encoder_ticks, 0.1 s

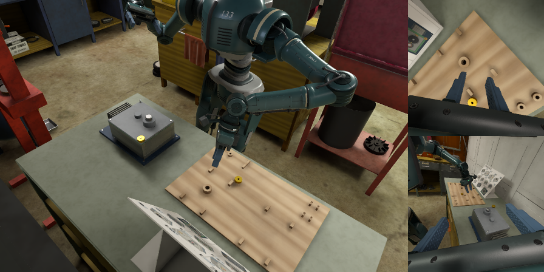R joints -1 43 34 135 -59 82 -57, 307 -213 347, 26 93 -25, 90 -14 41, 110. L joints 61 80 -78 123 -121 65 2, 416 350 103, 37 3 -93, -68 -67 -30, 38. Torso joints 475. Base. Camera 869 782 800, -49 -54 -69, -76 65 3
2037,2537,2439,3586,1374,2984,1402,110,2744,2963,1158,3450,670,2789,2066,38,475,0,0,2048

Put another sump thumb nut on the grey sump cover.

2037,2537,2439,3586,1374,2984,1402,110,2737,2983,1164,3433,723,2793,2113,38,475,0,0,2048
